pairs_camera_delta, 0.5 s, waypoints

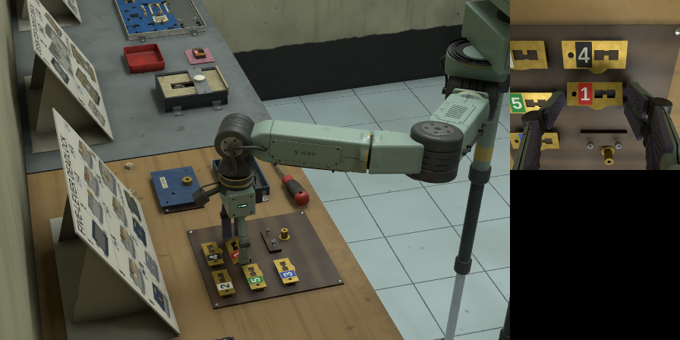R -33 146 1681, 1 84 55, -26 -52 81, 77. Base. Camera 1063, -1 -84 -55

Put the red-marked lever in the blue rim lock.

position x=+0 y=+0 z=+0 rotation rx=+0.0 ry=-0.2 rz=-0.1 grip=-9
